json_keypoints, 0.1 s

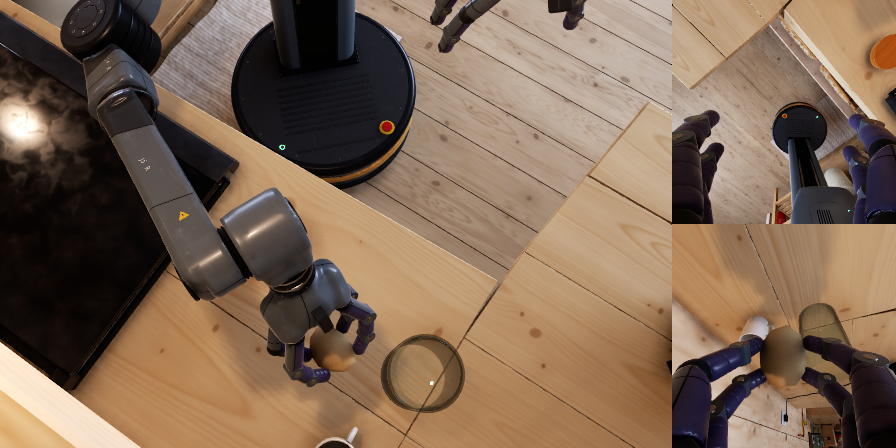R 880 -139 235, 45 17 -88, -43 90 -5, 45, tips 22 -33 176, 22 32 176, -22 30 176, -22 -31 176. L 504 180 386, 0 0 -100, 0 -100 0, 151, tips 22 88 176, 22 -88 176, -22 -88 176, -22 88 176. Camera 945 -141 1101, -27 5 -96, 20 98 -1
{"right": {"points": [826.3, -158.9, 340.5, 894.0, -168.2, 236.5, 865.8, -109.2, 233.5], "thumb": [21.7, -33.1, 176.0], "index": [22.1, 31.6, 175.9], "middle": [-22.1, 30.1, 175.9], "ring": [-22.1, -30.9, 175.9]}, "left": {"points": [503.8, 180.2, 505.8, 503.8, 94.5, 385.8, 503.7, 265.8, 385.8], "thumb": [22.1, 87.6, 175.9], "index": [22.1, -87.6, 175.9], "middle": [-22.1, -87.6, 175.9], "ring": [-22.1, 87.7, 175.9]}}

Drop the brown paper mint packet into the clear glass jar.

{"right": {"points": [836.0, -113.2, 351.4, 907.0, -117.9, 251.5, 890.4, -70.0, 250.3], "thumb": [21.7, -31.3, 175.7], "index": [22.1, 29.0, 175.6], "middle": [-22.1, 28.2, 176.0], "ring": [-22.1, -28.3, 175.9]}, "left": {"points": [503.6, 180.1, 505.9, 503.6, 94.4, 386.0, 503.5, 265.7, 385.8]}}
